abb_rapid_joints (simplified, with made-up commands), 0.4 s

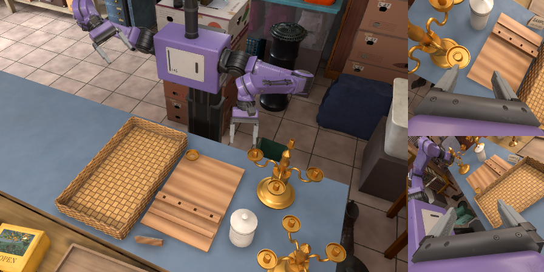R joints 142 69 80 110 119 88 -34, 399 -153 434, 17 74 -66, 88 -41 -24, 94. L joints 151 92 51 126 42 113 14, 453 404 228, 44 16 -88, 32 -95 -1, 75. Torso joints 832. Base. Camera 1272 596 1101, -64 -28 -72, -40 92 1
T_ROB_R: MoveAbsJ [141.8,68.5,79.9,110.3,119.5,88.2,-33.6], v10, fine, tool0;
T_ROB_R: g_MoveTo 94.0;
T_ROB_L: MoveAbsJ [151.3,92.4,50.9,126.4,41.7,112.9,13.9], v10, fine, tool0;
T_ROB_L: g_MoveTo 75.1;
Set_torso [831.6];
Set_base [0.0,0.0,0.0];

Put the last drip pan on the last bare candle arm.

T_ROB_R: MoveAbsJ [141.8,68.5,79.9,110.3,119.5,88.2,-33.7], v10, fine, tool0;
T_ROB_L: MoveAbsJ [146.8,85.5,46.3,133.7,55.0,95.2,17.1], v300, fine, tool0;
